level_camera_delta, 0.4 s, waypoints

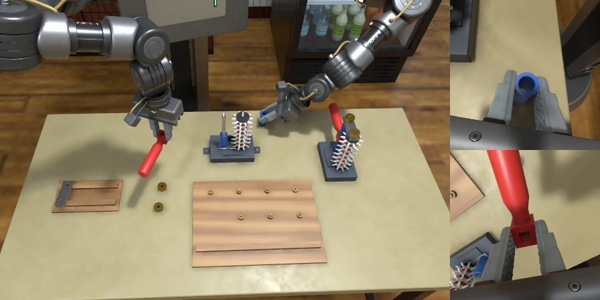R -150 738 611, 0 100 0, -95 0 32, 23. L 137 872 798, -70 71 11, 16 0 99, 21. Base. Camera 1672, 1 80 60, 100 -2 0

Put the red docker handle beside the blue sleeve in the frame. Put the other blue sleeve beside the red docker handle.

R566476533500554500477 L500500500500500500479 B500500500
